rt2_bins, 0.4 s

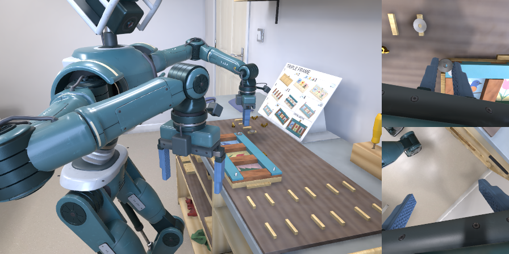R 300 -331 194, 0 0 -100, 94 -34 0, 110. L 453 303 92, 0 0 -100, 13 -99 0, 25. Base. Camera 368 -844 515, -12 92 -36, 99 12 -2

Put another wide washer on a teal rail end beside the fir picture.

0 128 128 128 128 128 128 0 122 80 129 128 128 128 209 128 128 128
